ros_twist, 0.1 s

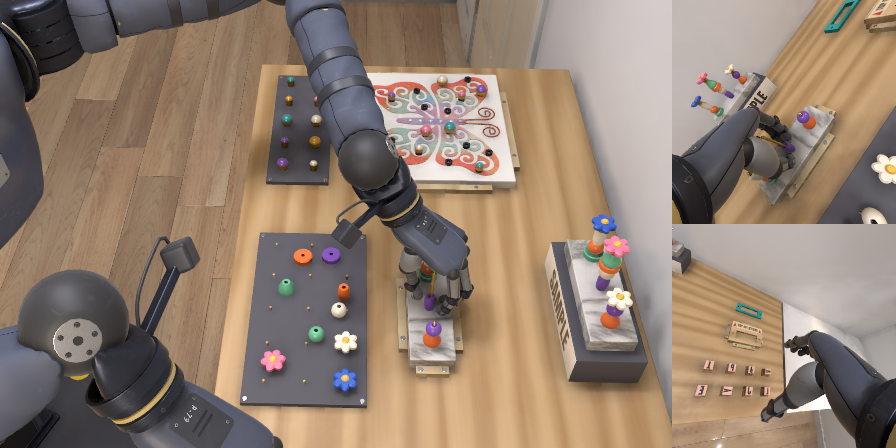R 588 -185 243, 0 0 -100, 100 0 0, 96, tips 15 -12 123, 21 106 124, 4 106 125, -13 107 122, -28 104 102. L 624 234 33, 0 0 -100, -100 3 0, 21, tips 14 -30 124, 23 -67 126, 6 -65 125, -10 -42 58, -22 -40 53. Camera 782 -426 890, -28 62 -73, 91 41 0

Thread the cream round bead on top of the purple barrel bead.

right_twist: {linear: {x: 0.000, y: 0.000, z: 0.000}, angular: {x: 0.00, y: 0.00, z: 0.00}}
right_gripper: {position: 0.096}
right_thumb: {thumb_x: 0.000, thumb_y: 0.000, thumb_z: 0.000}
right_index: {index_x: 0.000, index_y: 0.000, index_z: 0.000}
right_middle: {middle_x: 0.000, middle_y: 0.000, middle_z: 0.000}
right_ring: {ring_x: 0.000, ring_y: 0.000, ring_z: 0.000}
right_little: {little_x: 0.000, little_y: 0.000, little_z: 0.000}
left_twist: {linear: {x: 0.001, y: 0.001, z: 0.016}, angular: {x: 0.00, y: 0.00, z: 0.00}}
left_gripper: {position: 0.023}
left_thumb: {thumb_x: 0.000, thumb_y: 0.000, thumb_z: 0.000}
left_index: {index_x: 0.000, index_y: 0.000, index_z: 0.000}
left_middle: {middle_x: 0.000, middle_y: 0.000, middle_z: 0.000}
left_ring: {ring_x: 0.000, ring_y: -0.007, ring_z: -0.011}
left_little: {little_x: 0.000, little_y: 0.000, little_z: 0.000}
